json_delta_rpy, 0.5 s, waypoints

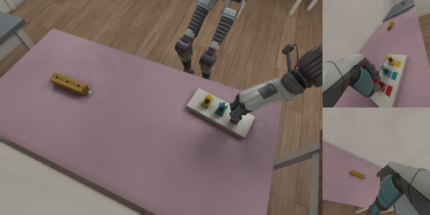R 625 -309 409, 0 0 -100, 100 0 0, 119, tips 21 -14 152, 30 130 154, 6 130 155. L 631 440 81, 1 0 -100, -82 57 0, 7, tips 21 -45 153, 33 -73 155, 8 -71 154. Camera 1023 396 648, -37 -29 -88, -60 80 -1

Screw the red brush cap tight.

{"right": {"position": {"x": -0.6, "y": -0.3, "z": -0.3}, "thumb": {"thumb_x": -0.1, "thumb_y": 0.0, "thumb_z": 0.0}}, "left": {"position": {"x": 2.9, "y": -0.4, "z": 0.0}, "rotation": {"roll": 0.0, "pitch": 0.5, "yaw": -40.4}, "grip": 0.00, "thumb": {"thumb_x": 2.3, "thumb_y": -16.1, "thumb_z": -5.5}, "index": {"index_x": -1.7, "index_y": 9.6, "index_z": -3.2}, "middle": {"middle_x": 0.3, "middle_y": 6.6, "middle_z": -3.1}}}
